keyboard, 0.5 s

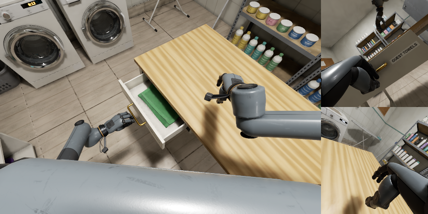R 234 498 332, 4 98 17, 25 -17 95, 54, tips 16 11 124, 27 82 125, 6 82 125, -16 82 121. L -162 780 325, 60 69 41, -55 73 -40, 3, tips 17 -37 123, 24 -57 125, 6 -57 125, -13 -57 121. Base. Head 5 62. Camera 1483, 0 88 47, 100 0 0

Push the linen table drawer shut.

L> d40 w29 z4
